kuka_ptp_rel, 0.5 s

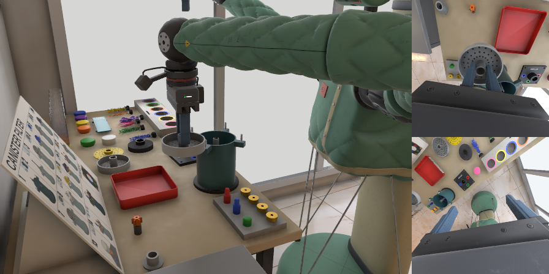R joints 127 41 -88 107 -55 105 -104, 609 -122 459, 0 0 -100, -9 -100 0, 110. L joints 128 62 -118 119 108 -87 62, 648 332 196, 0 -1 -100, 18 -98 1, 22. Torso joints 466. Base. Camera 674 1056 481, -10 -92 -37, -99 11 -1

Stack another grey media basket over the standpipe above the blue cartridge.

R: PTP_REL {A1 0.02, A2 -0.06, A3 0.00, A4 -0.09, A5 0.02, A6 0.04, A7 -0.02}
L: PTP_REL {A1 5.63, A2 -4.31, A3 5.06, A4 1.73, A5 8.73, A6 -4.22, A7 6.60}
L: GRIP(17.1)
